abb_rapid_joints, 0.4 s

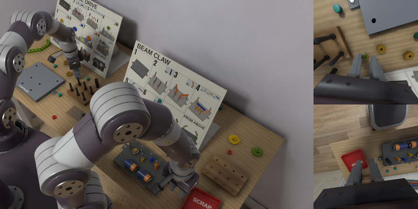R joints 28 -1 39 118 0 25 -28, 295 -311 157, -1 0 -100, 1 100 0, 23. L joints 29 56 19 65 0 40 -56, 493 426 31, 0 0 -100, 45 89 0, 25. Torso joints 646. Base. Camera -36 -496 1029, 49 40 -78, 64 -77 0
T_ROB_R: MoveAbsJ [27.8,-1.2,38.8,117.7,0.2,25.1,-27.6], vmax, fine, tool0;
T_ROB_R: g_MoveTo 23.2;
T_ROB_L: MoveAbsJ [28.7,56.4,19.4,64.8,0.0,39.6,-55.7], vmax, fine, tool0;
T_ROB_L: g_MoveTo 24.9;
Set_torso [645.8];
Set_base [0.0,0.0,0.0];

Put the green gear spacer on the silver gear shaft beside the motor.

T_ROB_L: MoveAbsJ [28.6,57.9,19.6,63.9,0.0,38.8,-55.7], vmax, fine, tool0;
Set_base [0.0,-0.1,0.0];
